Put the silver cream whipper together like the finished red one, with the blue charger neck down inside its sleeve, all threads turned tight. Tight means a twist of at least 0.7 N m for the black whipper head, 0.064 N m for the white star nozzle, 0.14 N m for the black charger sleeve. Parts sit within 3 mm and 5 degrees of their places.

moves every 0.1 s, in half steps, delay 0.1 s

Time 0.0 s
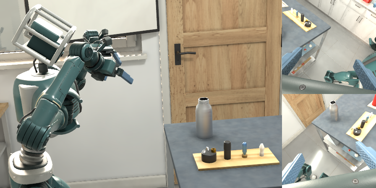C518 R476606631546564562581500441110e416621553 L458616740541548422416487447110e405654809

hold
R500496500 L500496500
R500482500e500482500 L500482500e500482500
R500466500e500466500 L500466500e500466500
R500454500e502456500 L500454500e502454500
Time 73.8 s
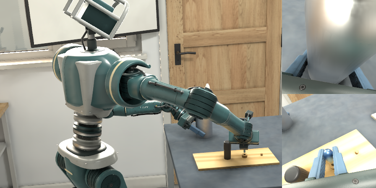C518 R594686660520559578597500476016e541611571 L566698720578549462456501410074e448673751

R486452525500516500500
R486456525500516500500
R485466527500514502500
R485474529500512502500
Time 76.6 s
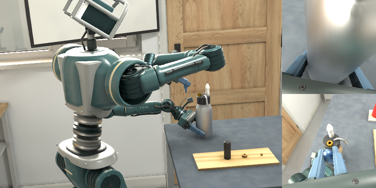C518 R544639713572559536544500410016e563594648 L566698720578549462456501410074e448673751

R553504525e501486478
R552504525500500500500e502498484
R541506518
R532508514
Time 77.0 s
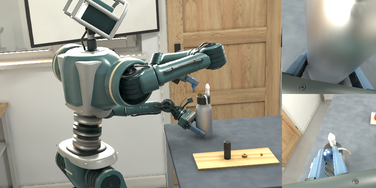C518 R554640719573559535544500410016e563592644 L566698720578549462456501410074e448673751

R522512510
R513514507
R505510503
hold
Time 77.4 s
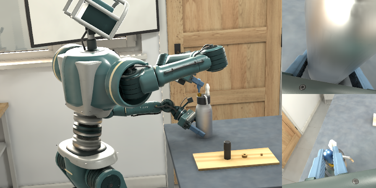C518 R559643721573559535544500410016e564594642 L566698720578549462456501410074e448673751

hold
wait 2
R500502500
R500504502
R500506502
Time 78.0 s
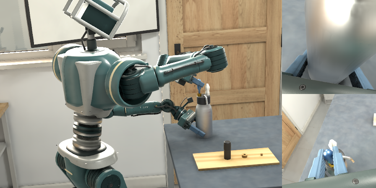C518 R559643721573559536544500410016e564594642 L566698720578549462456501410074e448673751

R498508500
R500508498
R500506500
R500506500
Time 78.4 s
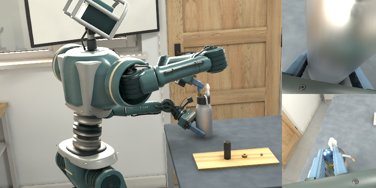C518 R559645721573559536544500410016e564595643 L566698720578549462456501410074e448673751

R500508500
R500508500
R500506500
R500506500
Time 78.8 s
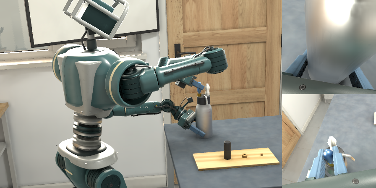C518 R559646721573559536544500410016e564596643 L566698720578549462456501410074e448673751

R500508500
R500512500
R500500500 L500500500500500500500
hold
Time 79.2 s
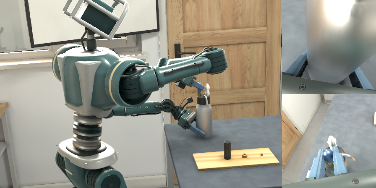C518 R559647721573558536544500410016e564597643 L566698720578549462456501410074e449673751

hold
hold
hold
hold
R500500500500500500510
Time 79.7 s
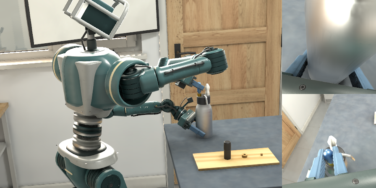C518 R559647721572559536544500410016e564596643 L566698720578549462456501410074e448673751

R500500500500500500509
hold
hold
R491494496
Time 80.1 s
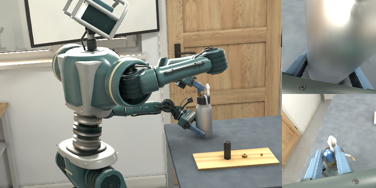C518 R559647721572559536544500410025e564596643 L566698720578549462456501410074e448673751

R468476486
R458470469497494503500
R473488450493478513503
R498516434487462521506
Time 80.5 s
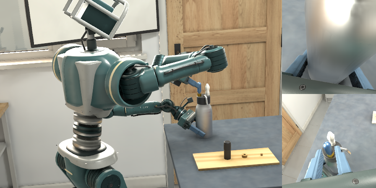C518 R554643718571560537546500411025e564594642 L566698720578549462456501410074e449673751

R516540426481450526500
R525552424475444527503e477522324
R527552424473442524500
R529548425472442522503
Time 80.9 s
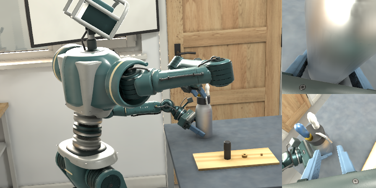C518 R557651700541578547577499436034e563598609 L566698720578549462456501410074e448673751

R530550421469442519500
R531550417466440514504
R531550415464440512500
R534550414463440507503
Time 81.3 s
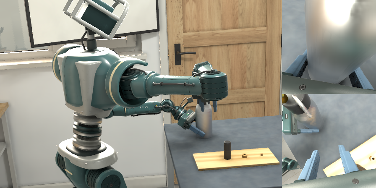C518 R564661683511592538597499475041e555603588 L566698720578549462456501410074e448673751

R536550414462440503500
R537546416463442499500
R535540426468448496500e501498502
R530534437474458496504
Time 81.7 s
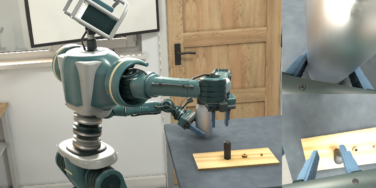C518 R572672665498599514598500518044e553605585 L566698720578549462456501410074e448673751

R524524452479468493500
R517518465485476494500
R509510482493488496500
hold
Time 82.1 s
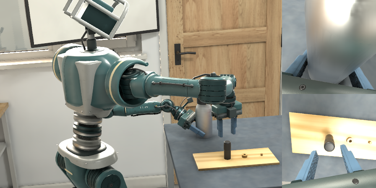C518 R576677655500600501592500539048e553605585 L566698720578549462456501410074e448673751

hold
R500520502
R500542502498500501500
R502548500
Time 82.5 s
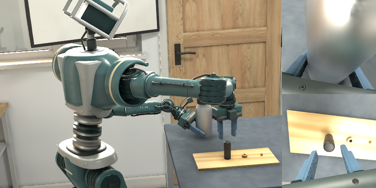C518 R576680655500600500592500539048e553606585 L566698720578549462456501410074e448673751

R502540500
R500532500
R500524500
R500514500
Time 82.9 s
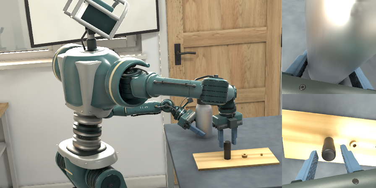C518 R576688655499600499592501539048e555607588 L566698720578549462456501410074e448673751

hold
hold
R500500500500500498473
hold
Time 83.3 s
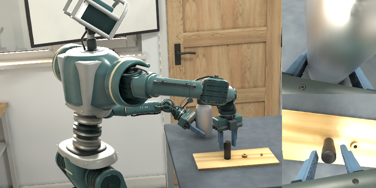C518 R576689655500600499592501539048e555608588 L566698720578549462456501410074e448673751

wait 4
R500500500500500500493
hold
hold
R500500500500500502504
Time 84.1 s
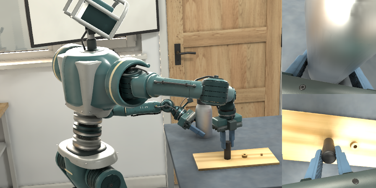C518 R576690655500600499592500539026e555608588 L566698720578549462456501410074e448673751

hold
hold
hold
R500462502502492500500
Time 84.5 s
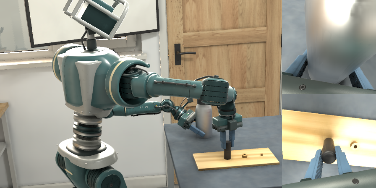C518 R576690655499600499592501539026e555608588 L566698720578549462456501410074e448673751

R500424502502482500500
R497402505500464500500e489474485
R495396513498446500500
R492396525498438500500
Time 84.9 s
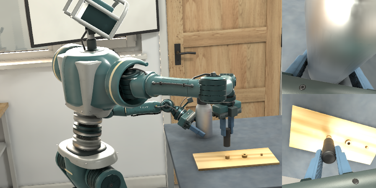C518 R576673656500600500582500557026e554605585 L566698720578549462456501410074e448673751

R489400538500438502500
R487404552500438502500
R485410562500438500500e523456557
R482420572500438500500
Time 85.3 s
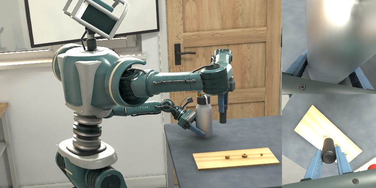C518 R574651665500600500547500588026e556599590 L566698720578549462456501410074e448673751

R480430580500438500500
R479438587500438500500
R478444591500438500500
R475450595500438500500e510464593
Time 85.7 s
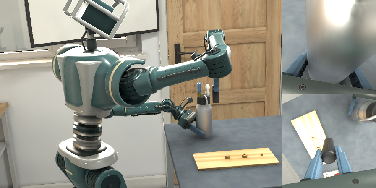C518 R569636683500600499502501600026e561589606 L566698720578549462456501410074e448673751

R474458597500440500500e503466596
R476462599500440498500e498474598
R476466599500440498500e494482599
R478474591502444500500e490486590
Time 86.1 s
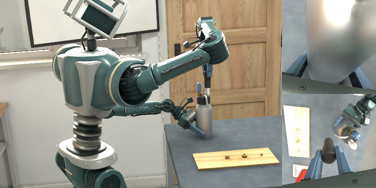C518 R564628702500600499462501593026e562582627 L566698720578549462456501410074e448673751

R480480582502450500500
R484484564500460500500
R488488549500472500500
R494494525502484500500
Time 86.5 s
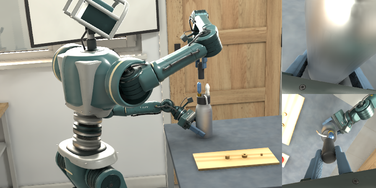C518 R559623721500600499429500570026e559580645 L566698720578549462456501410074e448673751

R498498508
hold
hold
R493518488500500498500
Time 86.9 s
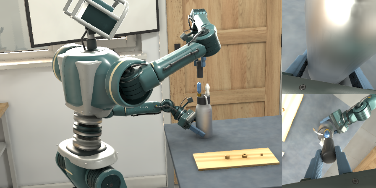C518 R559623723499600500426500567026e558580649 L566698720578549462456501410074e448673751

R489536479503500497500
R492548482
R498550493
R500548500
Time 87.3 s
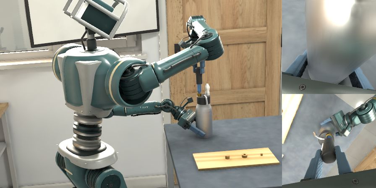C518 R557630720501600501426500567026e560583644 L566698720578549462456501410074e448673751

R502538500
R500530500
R500522500
R500514500
